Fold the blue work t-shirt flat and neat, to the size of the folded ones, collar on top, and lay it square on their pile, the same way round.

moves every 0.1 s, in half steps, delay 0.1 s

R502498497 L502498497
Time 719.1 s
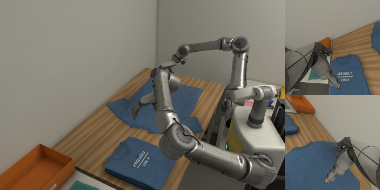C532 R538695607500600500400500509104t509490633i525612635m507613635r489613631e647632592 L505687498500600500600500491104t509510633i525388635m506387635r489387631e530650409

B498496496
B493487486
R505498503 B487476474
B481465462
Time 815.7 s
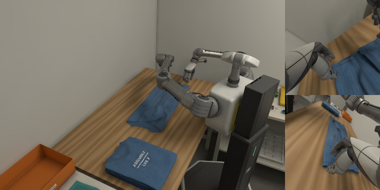C532 R599749703497600496433495425047t513519634i525582635m506583635r489583631e697698696 L550750721498600496459495409047t514480634i525418636m507418635r489417632e536700613

R488510493499484502500 L503508499499500502500
R488510493499484502500 L503508499
R491510492499486502500 L504506497
R491508492500486500500 L504506497
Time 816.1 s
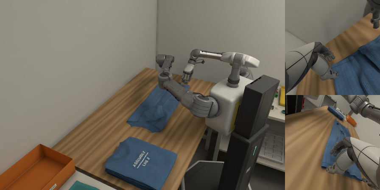C532 R596752702497600495443494418047t513519634i525582635m506583635r489583631e692701697 L551753722497600495459494409047t514480634i525418636m507418635r489417632e539701614

R491508492500488500500 L502506497500500500500
R492508493500490500500 L502506497
R494506494499490502500 L502504497
R496502495
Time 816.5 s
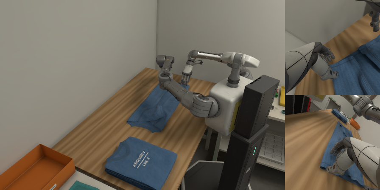C532 R595754701497600494451493413047t513519634i525582635m506583635r489583631e687704698 L551754722497600495459494409047t514480634i525418636m507418635r489417632e540702615

L500498496
hold
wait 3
R498498499 L501496494
L502496492
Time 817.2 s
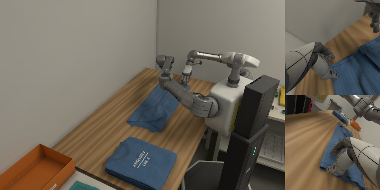C532 R594755700496600494452493412047t513519634i525582635m506583635r489583631e686704698 L551755722497600495459494409047t514480634i525418636m507418635r489417632e541702615

hold
hold
hold
R501502498501500498500 L500502496
R500506496 L498508495
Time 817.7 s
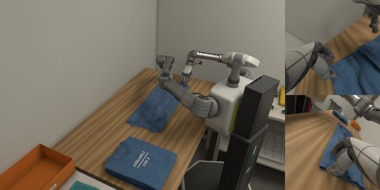C532 R594755701496600494452493412047t513519634i525582635m506583635r489583631e686704698 L551754722497600495459494409047t514480634i525418636m507418635r489417632e540702614

R498512495 L498512495
R500514496 L499514493
R500514496503500499500 L499514493501502498500
R500514496 L498514495
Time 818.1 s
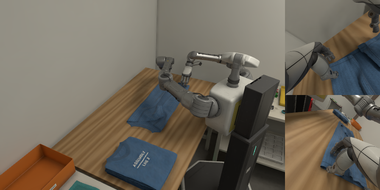C532 R594757700497600494452493412047t513519634i525582635m506583635r489583631e686706698 L551757722497600495459494409047t514480634i525418636m507418635r489417632e540704614

R500514496 L498512495
R500510496 L501510494
R500504496
L501500494
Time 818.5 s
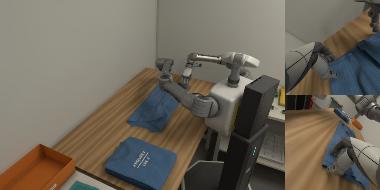C532 R594761700497600495452494412047t513519634i525582635m506583635r489583631e686707698 L551761722498600495458494409047t514480634i525418636m507418635r489417632e540706614

R499498497
hold
L500498496
R499500497 L500500496
R499502497 L500502496
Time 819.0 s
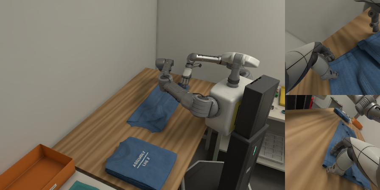C532 R594761700497600495452494412047t513519634i525582635m506583635r489583631e686707698 L550761722498600495458494409047t514480634i525418636m507418635r489417632e540706614

R499504497 L501504494
R500506496 L501506494
R502506497 L499506493
R501504498 L501504494
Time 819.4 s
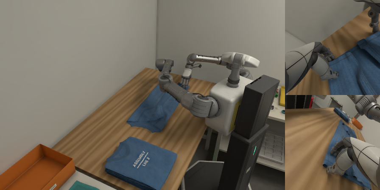C532 R594762700497600495452494412047t513519634i525582635m506583635r489583631e686708698 L550762722498600495458494409047t514480634i525418636m507418635r489417632e541707614

R499504497 L500504496
R499506497t500501500i500499500m500498500r500499500 L500504496t500499500i500501500m500501500r500501500
R499508497t500506499i500498500m500499500r500495500 L499504493t500495500i499503500m500502500r500505500
R498508495t501512498i500495499m500497499r500494500 L498504492t501489499i499506499m500503499r500506500
